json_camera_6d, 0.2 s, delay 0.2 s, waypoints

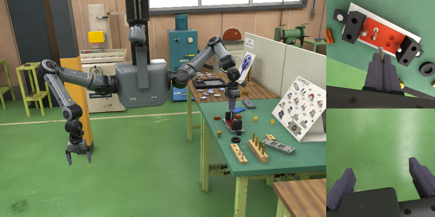R -456 290 1502, 5 93 36, -99 9 -12, 94. L 422 -7 1684, 4 93 36, 31 33 -89, 5. Base. Camera 1574, -4 -93 -36
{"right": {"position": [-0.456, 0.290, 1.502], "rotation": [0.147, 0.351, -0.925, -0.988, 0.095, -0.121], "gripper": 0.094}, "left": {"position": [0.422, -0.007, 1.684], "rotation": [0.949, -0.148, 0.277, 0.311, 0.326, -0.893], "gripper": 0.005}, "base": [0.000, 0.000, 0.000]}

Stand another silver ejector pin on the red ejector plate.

{"right": {"position": [-0.455, 0.290, 1.501], "rotation": [0.147, 0.351, -0.925, -0.988, 0.094, -0.122], "gripper": 0.094}, "left": {"position": [0.426, 0.010, 1.716], "rotation": [0.945, -0.159, 0.285, 0.322, 0.326, -0.888], "gripper": 0.000}, "base": [0.000, 0.000, 0.000]}
